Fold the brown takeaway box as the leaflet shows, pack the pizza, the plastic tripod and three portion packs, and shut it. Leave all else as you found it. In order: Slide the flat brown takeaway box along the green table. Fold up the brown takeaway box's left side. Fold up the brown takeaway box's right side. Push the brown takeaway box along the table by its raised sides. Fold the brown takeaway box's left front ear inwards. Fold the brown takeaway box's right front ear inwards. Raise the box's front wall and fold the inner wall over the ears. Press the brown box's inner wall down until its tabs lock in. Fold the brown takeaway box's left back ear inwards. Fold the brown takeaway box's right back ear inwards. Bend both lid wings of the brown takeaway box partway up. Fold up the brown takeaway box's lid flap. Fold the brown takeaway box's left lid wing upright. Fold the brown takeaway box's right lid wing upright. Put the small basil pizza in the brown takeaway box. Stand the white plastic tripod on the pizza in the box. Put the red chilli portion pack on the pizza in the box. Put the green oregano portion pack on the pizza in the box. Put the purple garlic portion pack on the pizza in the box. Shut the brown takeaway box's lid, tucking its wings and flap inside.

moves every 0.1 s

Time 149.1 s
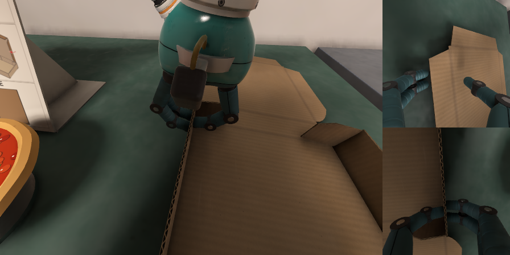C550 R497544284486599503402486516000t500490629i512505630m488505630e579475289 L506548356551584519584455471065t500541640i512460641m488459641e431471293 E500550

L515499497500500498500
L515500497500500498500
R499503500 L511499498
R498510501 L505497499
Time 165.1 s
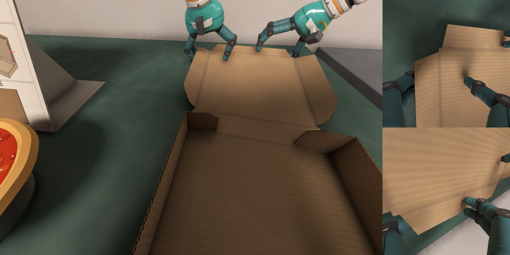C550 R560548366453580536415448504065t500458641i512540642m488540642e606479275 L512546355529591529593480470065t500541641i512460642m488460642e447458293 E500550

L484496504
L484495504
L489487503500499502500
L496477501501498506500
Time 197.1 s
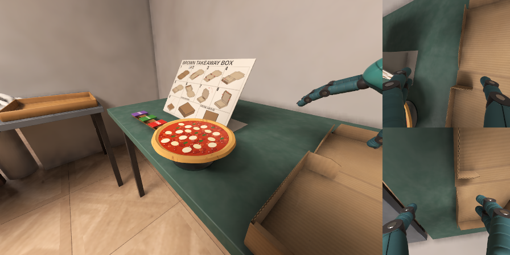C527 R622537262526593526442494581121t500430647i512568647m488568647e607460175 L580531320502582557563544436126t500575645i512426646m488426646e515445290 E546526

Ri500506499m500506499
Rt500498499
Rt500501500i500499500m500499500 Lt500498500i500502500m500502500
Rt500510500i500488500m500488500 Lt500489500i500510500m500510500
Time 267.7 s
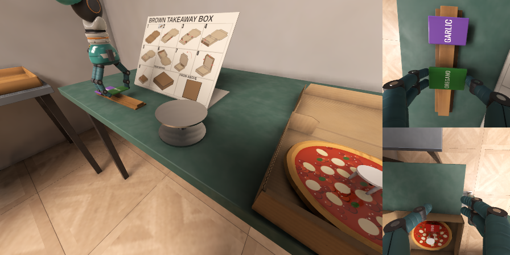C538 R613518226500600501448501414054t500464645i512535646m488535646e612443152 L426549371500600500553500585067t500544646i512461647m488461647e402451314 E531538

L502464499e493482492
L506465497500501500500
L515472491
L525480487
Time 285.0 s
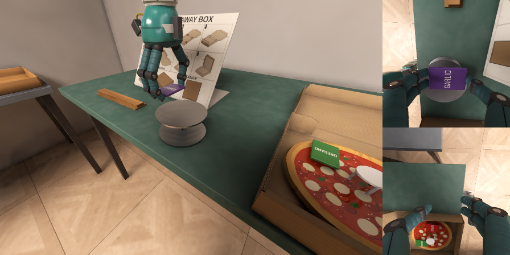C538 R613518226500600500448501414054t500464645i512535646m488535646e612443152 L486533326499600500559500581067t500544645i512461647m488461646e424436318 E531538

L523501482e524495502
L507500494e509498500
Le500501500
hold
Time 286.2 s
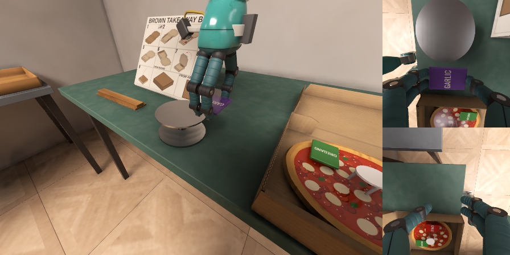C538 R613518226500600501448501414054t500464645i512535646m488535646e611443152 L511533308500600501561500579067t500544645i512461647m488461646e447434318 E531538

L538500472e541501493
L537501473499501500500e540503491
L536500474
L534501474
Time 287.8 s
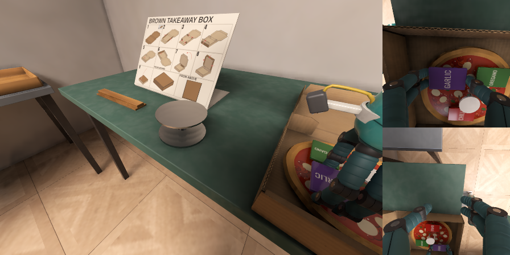C538 R613518226500600501448501414054t500464645i512535646m488535646e611443152 L552552279500600500564500577067t500544645i512461647m488461646e494453302 E531538

L500509500
L500505500
L500502500
L500502500
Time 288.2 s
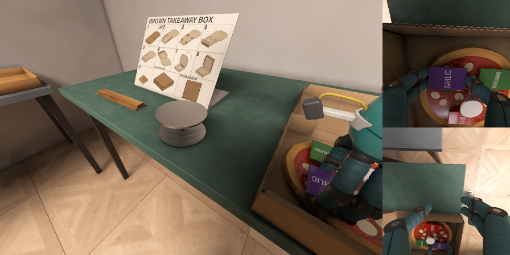C538 R613519226500600501448501414054t500464645i512535646m488535646e612443152 L552554279500600500563500577066t500544645i512461647m488461646e495454302 E531538

hold
hold
Lt500495500i500503500m500503501
Lt500498500i500501500m500501500
Lt500501500i500499500m500499500
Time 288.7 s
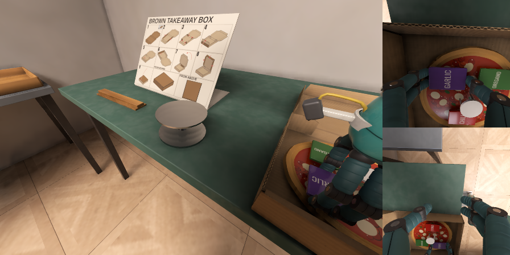C538 R613519226500600501448501414054t500464645i512535646m488535646e612443152 L552554279500600500564500577067t500545645i512461647m488461646e495454302 E531538

Lt500502500i500498500m500498500
Lt500503500i500496500m500496500
Lt500504500i500495500m500495500
Lt500505500i500493500m500490501
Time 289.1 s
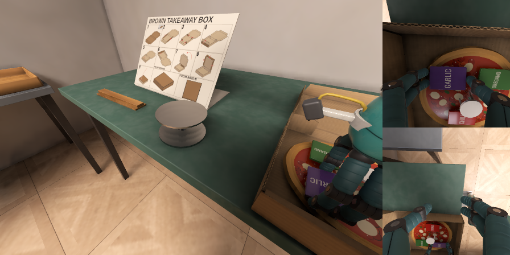C538 R613519226500600501448501414054t500464645i512535646m488535646e611443152 L553554279500600500563500577072t500548646i512457647m488460646e495454302 E531538

Lt500503500m500488501
Lt500500499m500488501
Lt500499500
Lt500498500m500499500
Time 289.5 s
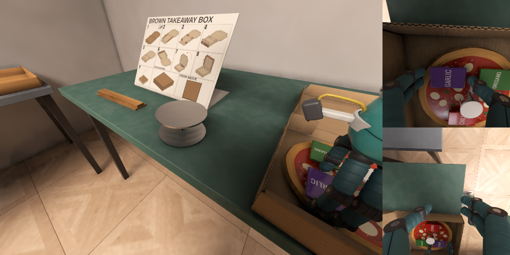C538 R613519226500600501448501414054t500464645i512535646m488535646e612443152 L552554279500600500563500577084t500550645i512453647m488448647e495454301 E531538

Lm500503500
Lm500504500
hold
Lt500498501m500502500
L500498500m500502500
L500486500
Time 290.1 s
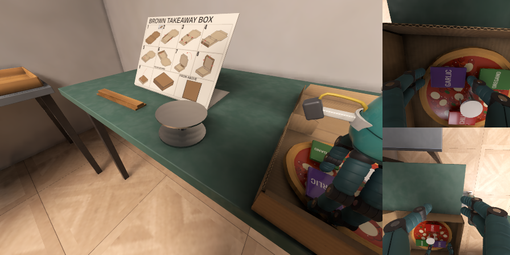C538 R613519226500600501448501414054t500464645i512535646m488535646e611443152 L552553279500600500564500577080t500549646i512452647m488451647e495454301 E531538

L500472500e496479500
L500466501t500501500
L500466500
L500466500t500501499
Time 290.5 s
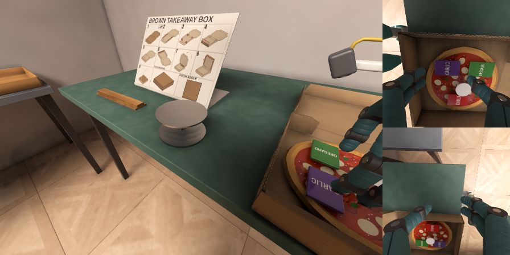C538 R613518226500600501448501414054t500464645i512535646m488535646e611443152 L552538279500600500563499577080t500549646i512452647m488452647e492444302 E531538

L500468500
L500481500
L500494500
hold
hold
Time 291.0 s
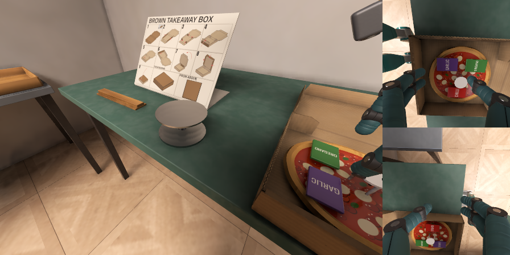C538 R613518226500600501448501414054t500464645i512535646m488535646e611443152 L552531279500600500563500577080t500549645i512452647m488452647e490439302 E531538

hold
B506495495
B516488488
B526480480
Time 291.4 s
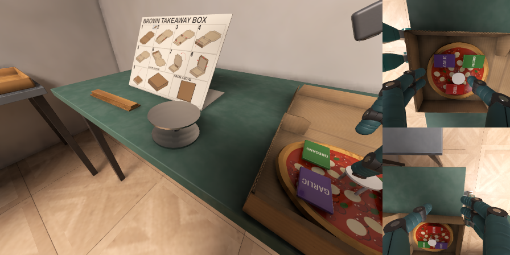C538 R614518226501600501448501414054t500464645i512535646m488535646e611443153 L552531279501600500564499577080t500549645i512452647m488452647e488440302 E531538

B533473474
L503501501 B537470471
B537470471
B533474474
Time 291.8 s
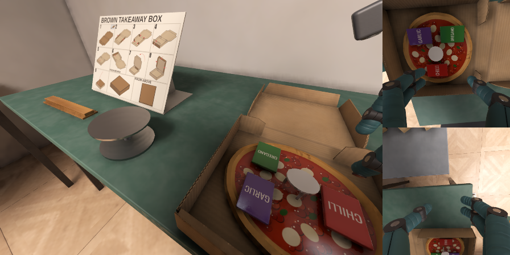C538 R613518226500600501448501414054t500464645i512535646m488535646e609443153 L552531279500600500563500577080t500549645i512452647m488452647e486439301 E531538

B525479479
L498500500500500500500 B516487487
hold
hold
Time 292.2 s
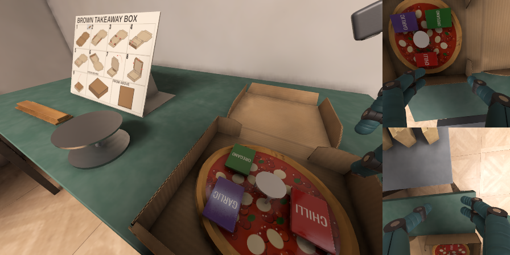C538 R613519226500600501448500414054t500464645i512535646m488535646e611443152 L552531279500600500563500577080t500549645i512452647m488452647e489440302 E531538

B500500500
E490501
E465501
E433502
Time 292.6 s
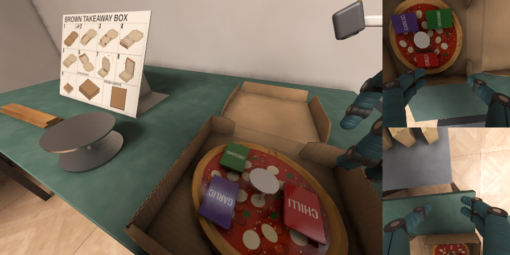C538 R613518235500600500455500410054t500464645i512535646m488535646e617443162 L548531283500600500557500582080t500549645i512452647m488452647e483440301 E526538

E407502
E399502
E411501
E441501
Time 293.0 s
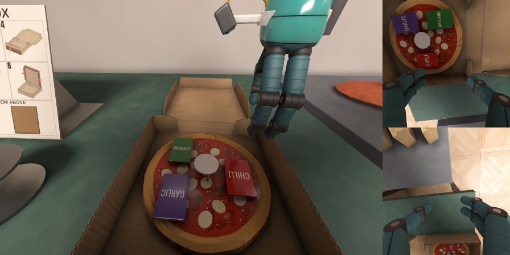C539 R601518280500600501494501400054t500464645i512535646m488535646e634442214 L522531298500600500520500598080t500549645i512452647m488452647e456439289 E503538

hold
hold
hold
hold
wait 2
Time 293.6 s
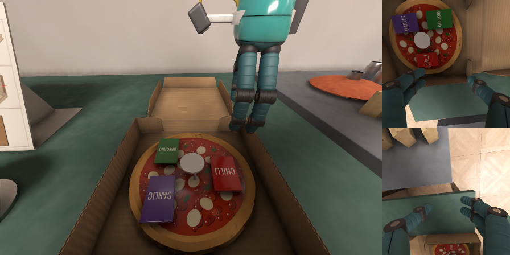C539 R597518287500600501501501400054t500464645i512535646m488535646e634442223 L517531300500600500513500599080t500549645i512452647m488452647e452439286 E499538

R493502501498511502500 L494500508501505501500t500496500i500503500m500503500
R485504502495522504500 L487501516503510502500t500488500i500512500m500511500
R482505503494525504500 L485502520504511502500m500512500
R482505503494525504500 L485502520504512502500t500490500i500512500m500512500
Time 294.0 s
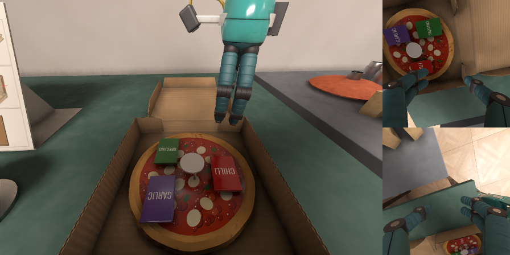C539 R592519288495600495475494403054t500464645i512535646m488535646e634443228 L513531306498600504525497597064t500541645i512460647m488459647e450440287 E499538

R483505503495525504500 L485502519503512502500t500489500i500511500m500512500
R483505502495525504500 L485502518503511502500t500495499i500504499m500504499
R483504502495525504500 L485501519504511502500t500498500i500503500m500503500
R483505502495525504500 L485501519504511502500t500497500i500503500m500503500
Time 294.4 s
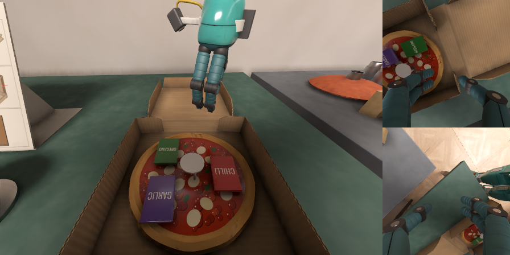C539 R584522289487599491441485421054t500464645i512535646m488535646e633445234 L506532314496599509542493591048t500533645i512468646m488468646e445441288 E499538

R483505502494525505500 L485502519504511502500t500489499i500509499m500509499
R483505502494525505500 L485502519504512502500t500498500i500502500m500502500
R483505503495525504500 L486502519503512503500t500491498i500508498m500508498
R483505502495525504500 L486502519503511503500t500503501i500498501m500498501
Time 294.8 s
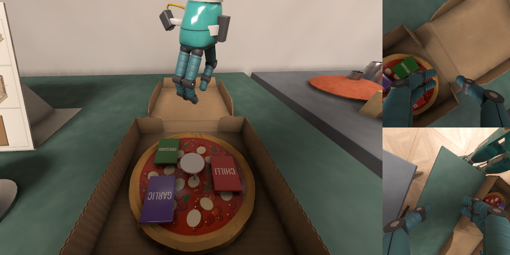C539 R576524290476597490417475450054t500464645i512535646m488535646e632446237 L500533323495599515558491581037t500527645i512474646m488473646e441442288 E499538

R483505501495525504500e499499504 L485502519504511502500
R483505501494525504500 L485501519504511502500i500496501m500496501
R483504502495525505500 L485501518504511502500
R484506502494525504500 L485502519503512502500t500501500
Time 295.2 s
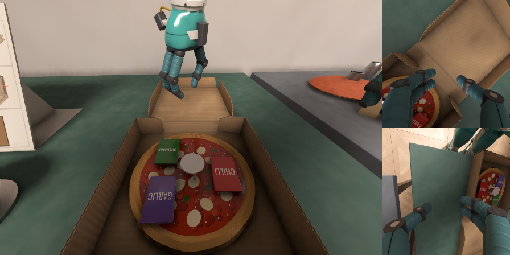C539 R568526290467594493407466487054t500464645i512535646m488535646e632447239 L493534331495598521571489570041t500529645i512472647m488472647e437443288 E499538

R483505502491524503500 L485502519503512502500
R483505502487523503500 L485502519504511502500
R483505503486523503500 L485502519504511502500
R483505503486522503500 L485501519504511502500
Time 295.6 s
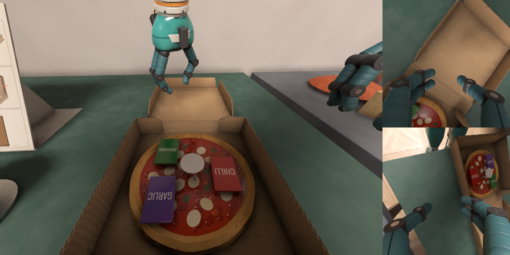C539 R560528291460591490411464527054t500464645i512535646m488535646e630449244 L486534340496596527583488555041t500530645i512471647m488471647e432445288 E499538

R483505502485522503500e494503515 L485501519504511502500
R483505502485523503500e494501513 L485502519503512502500
R483505502486522503500 L485502519503512502500
R483504503486522503500 L485499520504511502500
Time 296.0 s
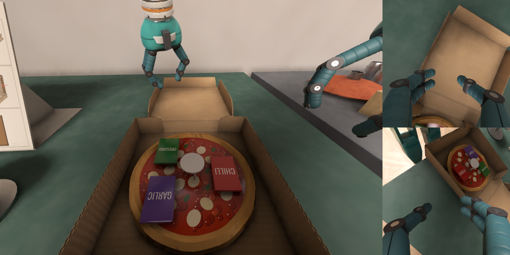C539 R553530292452586485428471563054t500464645i512535646m488535646e627450250 L480534348498595532591488539041t500530645i512471647m488471647e428447288 E499538

R483506502485522502500 L485503518504511502500
R483505502486522502500 L485502519504511502500
R483505502486522503500 L485501519504511502500
R483505502486523503500 L485502518503512502500
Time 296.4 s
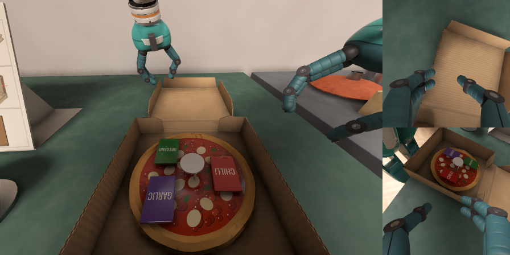C539 R545533293444581484455486588054t500464645i512535646m488535646e626453254 L473536357501593538597490522041t500530645i512471647m488471647e423450288 E499538

R483505502486523503500 L485502519503512502500
R483505501486522503500e496502507 L485502519504511502500
R483506502485522503500e495501508 L484502519504511502500
R484505502487521502500 L486501518503511501500
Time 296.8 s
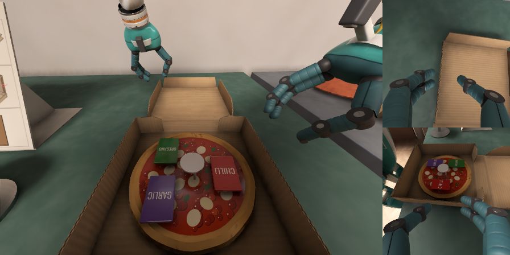C539 R537535294435575487488506599054t500464645i512535646m488535646e624454257 L466536365505591541600493504041t500530645i512471647m488471647e420454288 E499538

R490502501492513501500 L491500511502506501500
hold
L500500500501500500500
hold
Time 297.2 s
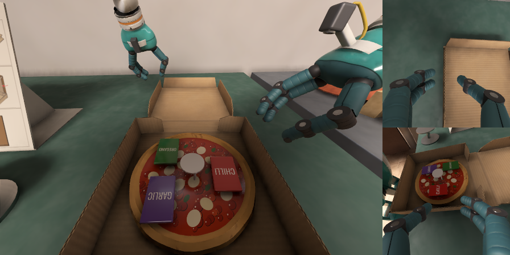C539 R534535294433574490499513599054t500464645i512535646m488535646e623455258 L464537368507590543600493498041t500530645i512471647m488471647e419455288 E499538

hold
R495514500500500501500 L502515500499500500500
R491527500499500501500 L503529500
R494526501 L502531500499500501500e509516504
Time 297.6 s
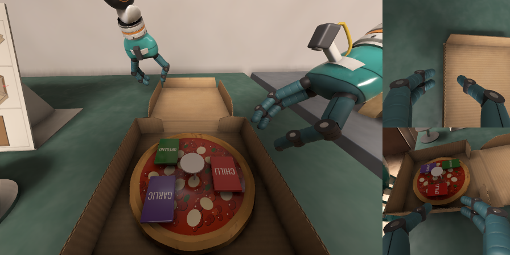C539 R532541294433573489499514599054t500464645i512535646m488535646e622459261 L465543368507591542600493498041t500530645i512471647m488471647e420460289 E499538

R498516501 L501522501e507510502
R499513499m500501501 L501517499e504509501
R500509500 L499513499e502508500
R500507500 L499508500
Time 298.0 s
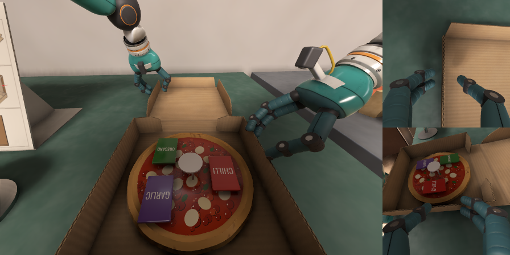C539 R532546295432573489499514599055t500463645i512535646m488534646e621462263 L464551368506591542600494498041t500530645i512471647m488471647e423464290 E499538

hold
hold
Rt500502501m500502501
hold
Rm500503501
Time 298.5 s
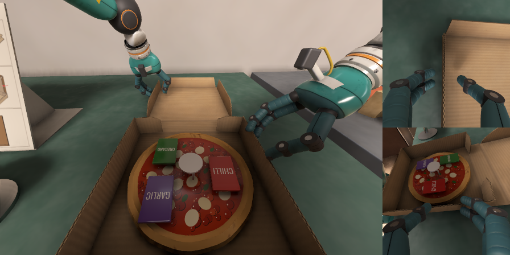C539 R532546295432573488500516599055t500463645i512535646m488534647e621462263 L465552368506591542600494498041t500530645i512471647m488471647e423465290 E499538

L501499501
L501498501
Rt500502500
hold
Rt500503500
Ri500500501m500503501
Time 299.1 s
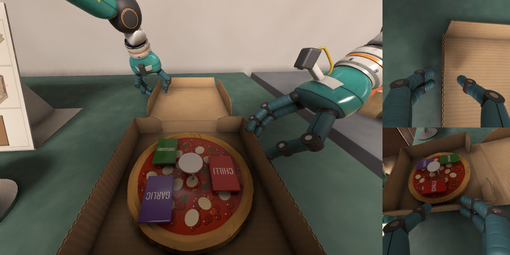C539 R532546295432573488500516599055t500463645i512535646m488534647e621462263 L465552368506591542600494498041t500530645i512471647m488471647e423464290 E499538

Lt500495500i500505500m500505500
hold
Rm500504500 Lt500495500i500505500m500505500
Lt500495500i500505500m500505500
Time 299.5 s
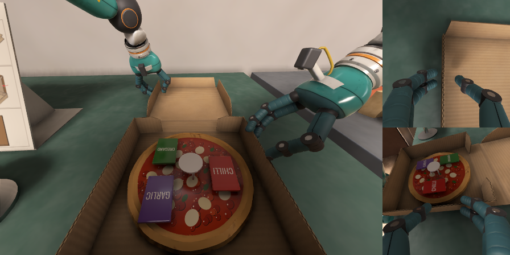C539 R532546295432573488500516599055t500463645i512535647m488535647e621462263 L465552368506591542600494498032t500525645i512476647m488476647e423464290 E499538

Lt500495500i500505500m500505500
Lt500495500i500505500m500505500
Rt500503501 Lt500495500i500505500m500505500
Lt500495500i500505500m500505500
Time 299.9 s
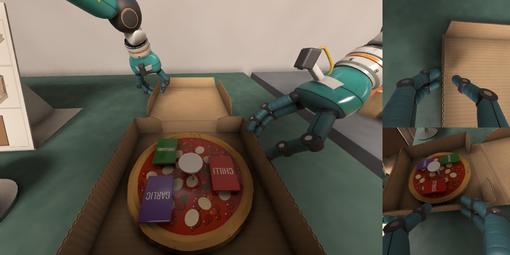C539 R532546294432573488499516599055t500463646i512535647m488536646e621462263 L465551368506591542600494498021t500519645i512482647m488481647e423464290 E499538

Lt500495500i500505500m500505500
Rt500503500i500500499 Lt500495500i500505500m500505500
Rm500501501 Lt500495500i500505500m500505500
Lt500495500i500501500m500502500
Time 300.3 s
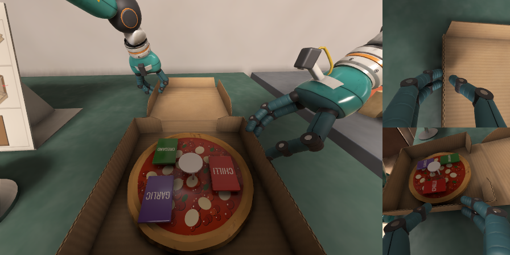C539 R532546294432573488499516599055t500463646i512535646m488537647e621462263 L465551368506591542600494498010t500513645i512486647m488486647e423464290 E499538

Lt500495500m500500499
Lt500495500
Rm500500501 Lt500495500m500499500
Rt500504500i500499500 Lt500499500i500502500m500501500
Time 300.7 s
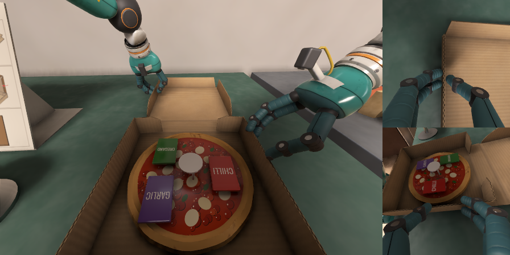C539 R532546295432573488500516599055t500463646i512535646m488536647e621462263 L465551368506591542600494498005t500507645i512485647m488485647e423464290 E499538

Lt500498498i500504498m500504499
Lt500496497i500507498m500507498
Rm500499500 Lt500493496i500508497m500508497
hold
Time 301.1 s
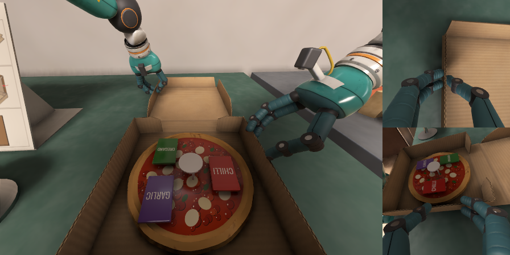C539 R532546295432573488500516599055t500463646i512535646m488536647e621462263 L465551368506591542600494498000t500505643i512488646m488488646e423464290 E499538

Li500506498
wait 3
Rt500505500i500500501m500498500 L501490499501500500500
L501480496502500500500
Rm500498499 L501475493503500499500
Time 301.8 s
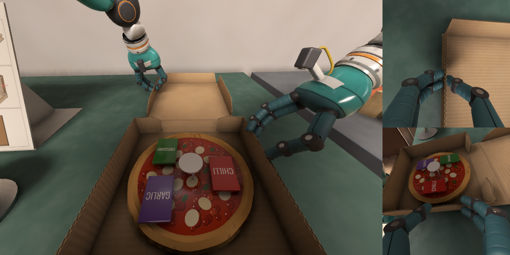C539 R532546294432573488500516599055t500463646i512535647m488536647e621462263 L465547367506590543600494498000t500505643i512489646m488488646e421460289 E499538

L501474491504500499500
L501474490504501500500
L500474489504500500500
L500475487505500500500
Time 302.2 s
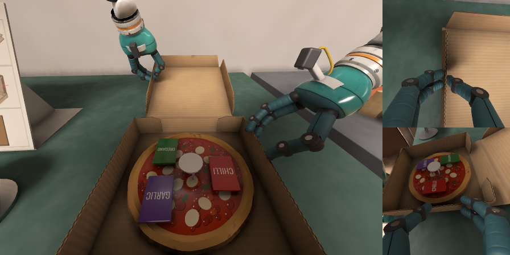C539 R532546294432573488499516599054t500463646i512535647m488535646e621462263 L465536363507587549600494497000t500505644i512489646m488488646e416450286 E499538

Ri500500499 L501476485505500500500
L500477484505500500500e490478491
Rt500505499 L500478483505500500500
L500479482505500500500
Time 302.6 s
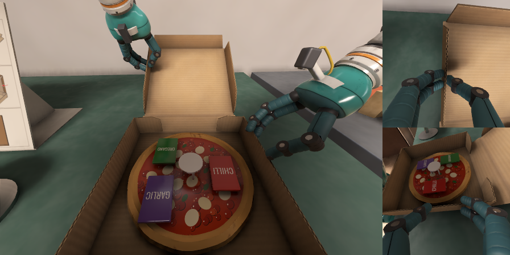C539 R532546294432573488499516599054t500464645i512535646m488535646e621462263 L465525356507582557600494497000t500506644i512489646m488488646e410441282 E499538

Rm500499501 L500480480504500500500
Rt500505500 L500481479504500500500
L500482478504500500500
L500485478504500500500
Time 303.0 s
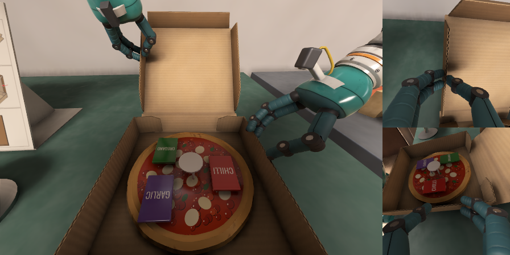C539 R532546294433573488499516599054t500463645i512535646m488535646e621462263 L465517346507578562600494497000t500506644i512489646m488489645e405435278 E499538

L500488477503500500500e493489491
L500489477503500500500
L501489475503501501500t500493497m500504499
L501488467502501501500
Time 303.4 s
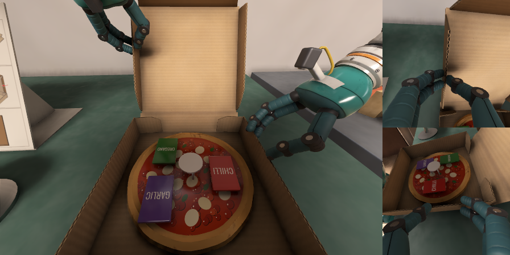C539 R532546294432573488499516599054t500463645i512535646m488535647e621462263 L465511336507574567600495496000t500506644i512489646m488489645e401431274 E499538

L500490464501500500500
Ri500500501m500500501 L500498491i500506498e499496497
L500507523498500500500
Rt500506501 L501514539496500500500
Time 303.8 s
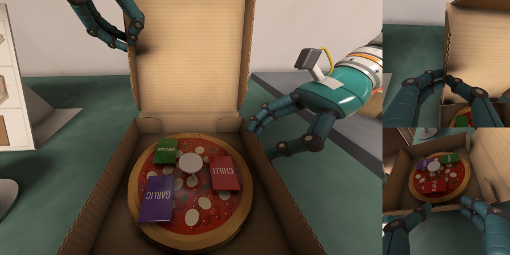C539 R532546295433573488500515599054t500464645i512536647m488535647e621462263 L465510332506574567600495496000t500505644i512489646m488489646e400430272 E499538

L501516539495500500500
Rm500501500 L500511524
L500503508
L500500501
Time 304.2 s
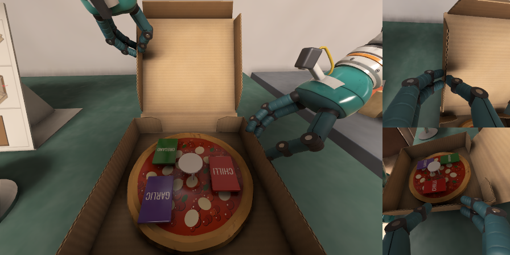C539 R532546294432573488499516599054t500464646i512535647m488535647e621462263 L465514342506577564600495496000t500505644i512488646m488489645e403434276 E499538

hold
Rt500505499i500499499
hold
R499502499
R500493499
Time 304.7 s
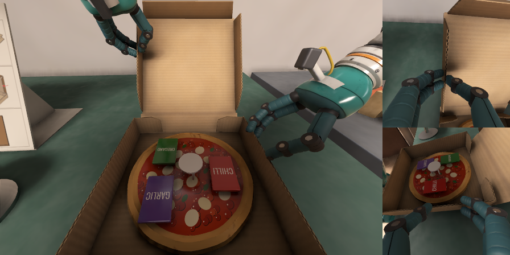C539 R532546294433573488499516599053t500465646i512535646m488536647e621462263 L465514342506577564600495496000t500505644i512488646m488489645e403434276 E499538

R506485507
R516480520502499500500t500498500
R524481528t500496500i500501500
R526482531t500495500e501494498
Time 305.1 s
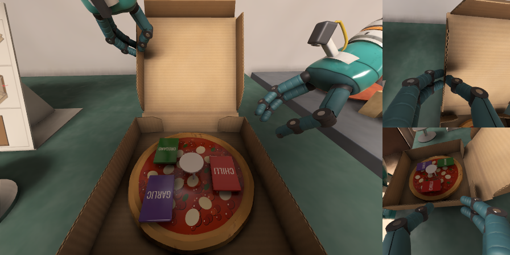C539 R538538302433573489498513599051t500467645i512535646m488536647e622459260 L465514342506577564600495496000t500505644i512489646m488489646e403434276 E499538

R519484534502498500500e495496506
R507486539507493500500e489501514
R499487542511490500500e484504520
R497488543512490500500e481505522
